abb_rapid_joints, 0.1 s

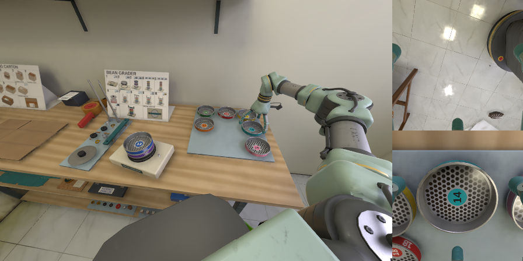R joints 93 65 -101 65 -117 100 29, 499 -572 66, 0 0 -100, -49 87 0, 136, tips 0 -77 146, 66 38 147, -66 38 146. L joints 21 120 -25 115 -93 93 -90, 281 517 214, 0 1 -100, 30 -95 -1, 142, tips 0 82 147, 71 -41 147, -71 -41 147. Torso joints 303. Base. Head -23 43. Camera 100 -33 544, 67 -29 -68, -40 -92 0
T_ROB_R: MoveAbsJ [93.3,65.3,-100.6,64.7,-116.5,100.3,28.8], vmax, fine, tool0;
T_ROB_R: g_MoveTo 136.1;
T_ROB_R: Set_thumb [0.0,-76.5,146.4];
T_ROB_R: Set_index [65.5,37.8,146.9];
T_ROB_R: Set_middle [-66.0,37.7,146.4];
T_ROB_L: MoveAbsJ [21.0,120.3,-25.0,115.2,-92.5,92.6,-89.8], vmax, fine, tool0;
T_ROB_L: g_MoveTo 142.1;
T_ROB_L: Set_thumb [0.0,82.0,146.6];
T_ROB_L: Set_index [71.1,-41.0,146.5];
T_ROB_L: Set_middle [-71.1,-41.0,146.5];
Set_torso [302.9];
Set_base [0.0,0.0,0.0];
Set_head [-23.4,42.6];

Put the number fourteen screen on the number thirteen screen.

T_ROB_R: MoveAbsJ [91.7,65.3,-100.2,64.9,-116.0,98.7,29.7], vmax, fine, tool0;
T_ROB_R: g_MoveTo 136.0;
T_ROB_R: Set_thumb [0.0,-77.2,146.5];
T_ROB_R: Set_index [65.4,37.8,147.0];
T_ROB_R: Set_middle [-65.1,37.1,147.2];
